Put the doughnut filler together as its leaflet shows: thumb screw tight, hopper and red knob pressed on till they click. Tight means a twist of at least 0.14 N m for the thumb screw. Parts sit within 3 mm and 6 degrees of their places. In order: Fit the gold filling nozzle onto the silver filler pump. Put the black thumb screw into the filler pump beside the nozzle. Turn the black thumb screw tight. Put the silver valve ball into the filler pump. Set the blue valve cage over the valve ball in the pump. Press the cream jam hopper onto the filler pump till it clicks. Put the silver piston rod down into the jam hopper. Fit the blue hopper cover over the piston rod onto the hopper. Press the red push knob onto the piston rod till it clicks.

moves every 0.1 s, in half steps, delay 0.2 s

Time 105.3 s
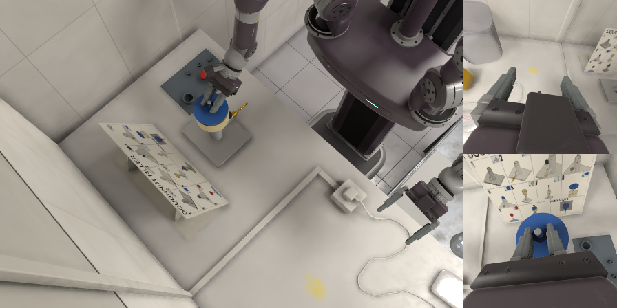C571 R462813396451570449428500569029e506705431 L587788298431552449441500581094e626690335

hold
hold
hold
R502498504
hold
hold
R502498504500502500519
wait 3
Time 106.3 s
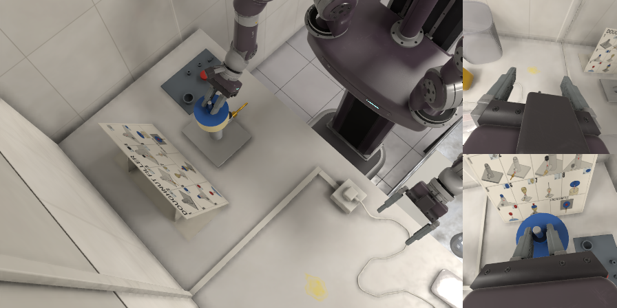C571 R462815396451570448428500569031e505707431 L587788298431552449441500581094e626690335

hold
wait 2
R506478505
R512454513
R515438526
R515436537499502502500
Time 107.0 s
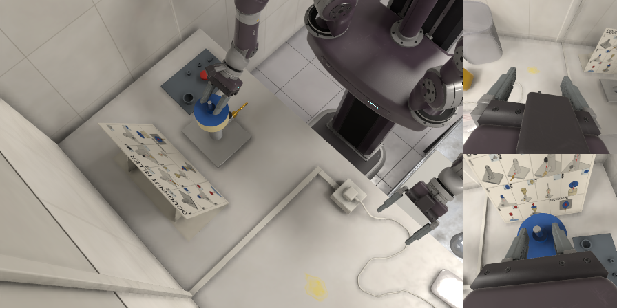C571 R463812397450570449428500570048e506705431 L587788298431552449441500581094e626690335

R519472564499508502500
R521514589499514502500
R516540601499518502500
R509552603499520502500e489548565 Le501500498
R494558601499522502500
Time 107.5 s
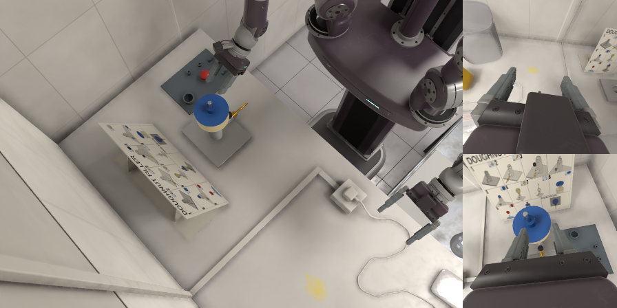C571 R468806413446569452433500575048e511697441 L587788298431552450441500581094e626690335

R481558598499522502508
R464556593499520502500
R451556590500518503500
R444560583502516501500
R443566575502512501500
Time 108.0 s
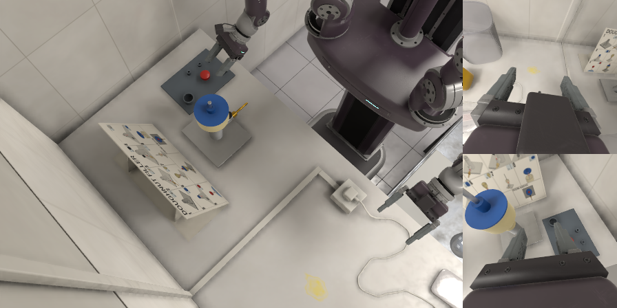C571 R463821439437567461447501585056e506712458 L587788299431552449441500581094e626690335

R450578560502508501500
R462588547500504503500
R479594527500500503500
R494592513502496501500
R500578503502496501500
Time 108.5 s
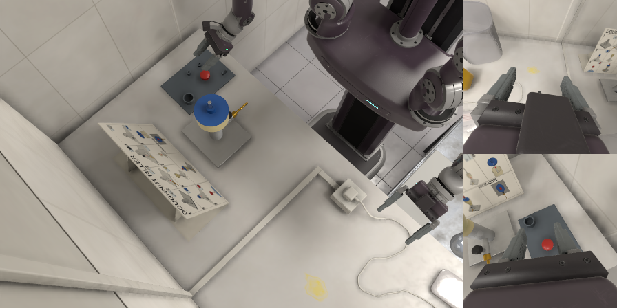C571 R450841455434566464453501588056e499733470 L587788299431552450441500581094e626690335

R503558500502498501500
R504532501
hold
R503500500500500500500
R501498498
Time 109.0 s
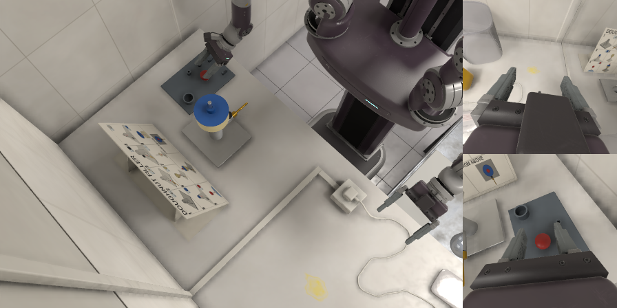C571 R449857456434565462450500587056e498751473 L587788299431552449441500581094e626690335

hold
R500500500
R503514503
R505526504
R505534504
R504538501
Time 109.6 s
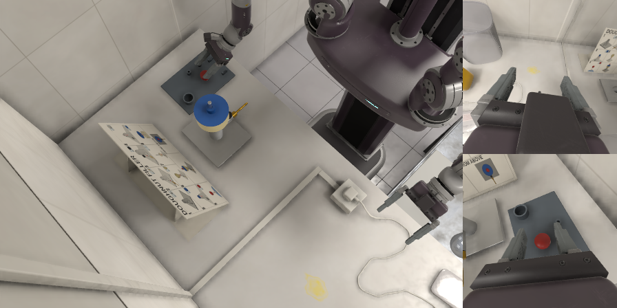C571 R449858456435565462450500587056e498752473 L587788299431552449441500581094e626690335

R503532500
R501522498
R500510500
R503504500
hold
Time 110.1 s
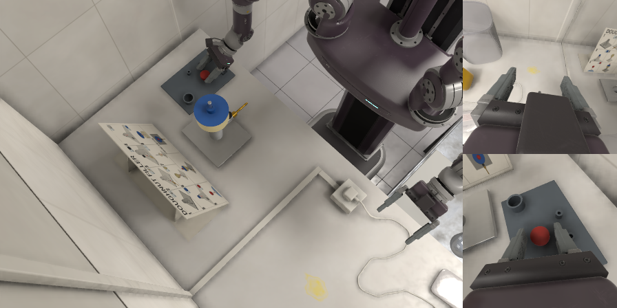C571 R450867456434565462450500587056e499761473 L587788299431552449441500581094e626690335

R501498498501500498460
R500498500501500498460
R500498500500500500460
R502500501500500500490
R503498500500500500490
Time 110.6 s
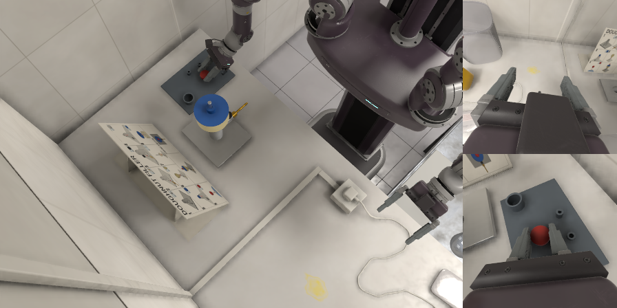C571 R450867456435566462450500587036e499761473 L587788299431552449441500581094e626690335

R503498500500500500490
R500498500
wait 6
R501500498
hold
hold
R501478498500502500500
R501456498
R498434499500504500500
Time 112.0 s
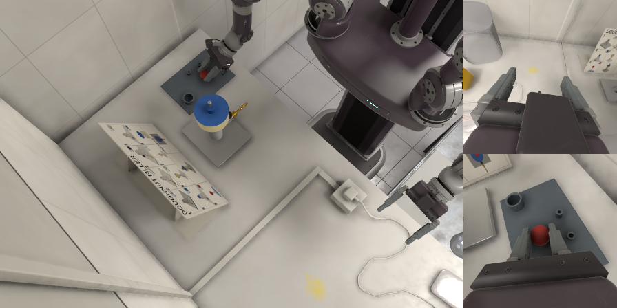C571 R450867456435566462450500587036e499762473 L587788299431552449441500581094e626690335

R500420497500504500500
R501406493499504502500
R506400484499502502500
R512402468
R519408450500496500500
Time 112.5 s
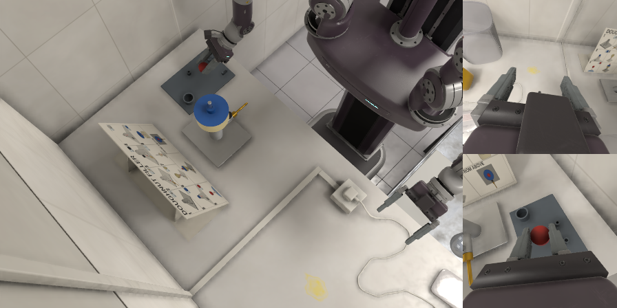C571 R450850455433566465454500589036e499744471 L587788299431552449441500581094e626690335

R524414439499492502500
R526420430497488500500
R527426426497486500500
R530430423497484500500
R534432421499484502500
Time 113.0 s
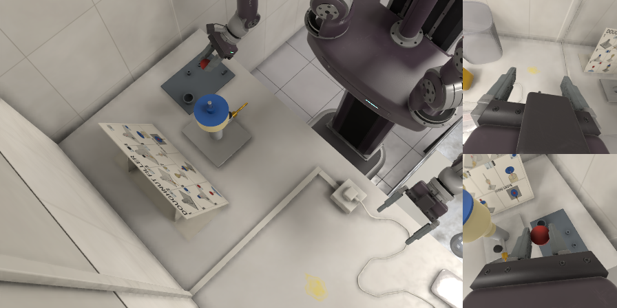C571 R455826442435566463450499587036e503720461 L587788299431552449441500581094e626690335

R535434420500482500500
R534434418498480499500
R533436420497480500500
R530440426497480500500
R529446433497480500500
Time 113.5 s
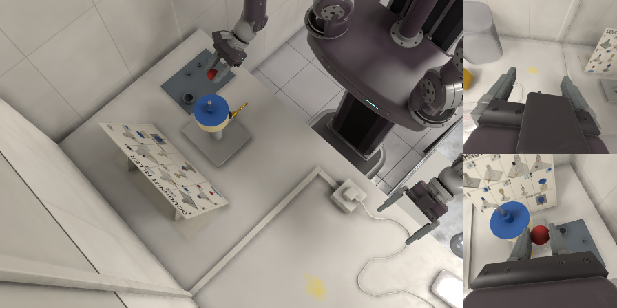C571 R464809421441566454438499579036e511703447 L587788298431552449441500581094e626690335

R524456444498484499500
R517466459498488499500e519472482
R508480478e505484491
R504492493e495494496 Le499500504
hold
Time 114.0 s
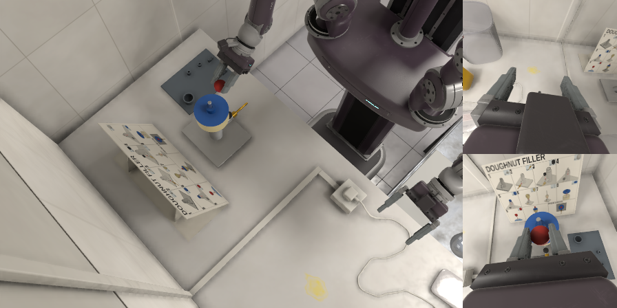C571 R471796405448566446428500569036e519692439 L587788298431552449441500581094e626690335

hold
hold
hold
R485500487
R468502475
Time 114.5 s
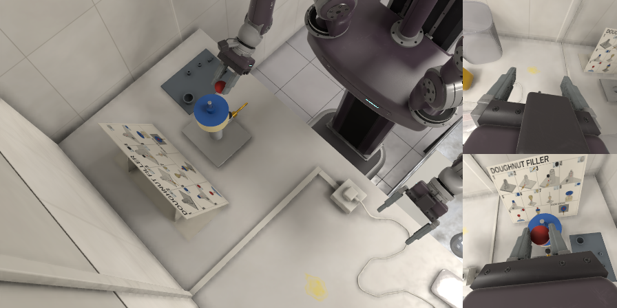C571 R471795404449566445427500568036e519691439 L587788299431552449441500581094e626690335

R462504470
R464504471
R473508479
R485514487
R494518495
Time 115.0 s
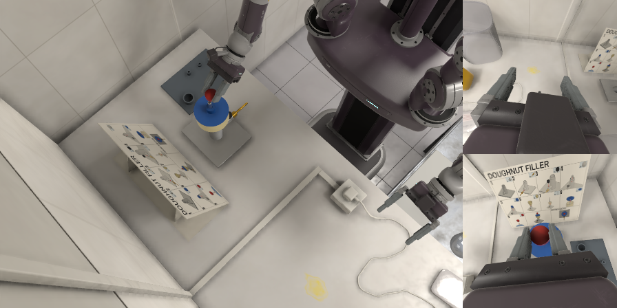C571 R463796397449566445427500568036e515693435 L587788298431552449441500581094e626690335

R500520500
R500522503
R500522503
R502514501
R502504501502500501500
